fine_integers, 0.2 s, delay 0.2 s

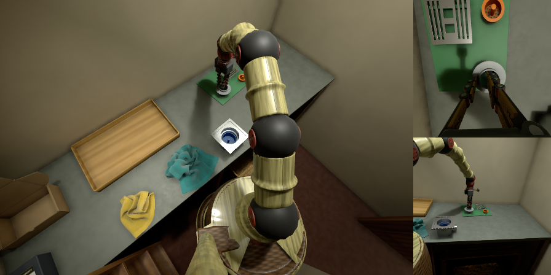R 775 16 77, 1 0 -100, -78 -63 -1, 26. Base. Head -6 65. Camera 43 185 927, 41 -5 -91, -11 -99 0
77472,1629,7727,-28323,13478,-182,2641,0,0,0,-1053,11334

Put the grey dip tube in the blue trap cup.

77539,1627,7730,-28319,13472,-216,1141,2,7,0,-1055,11332
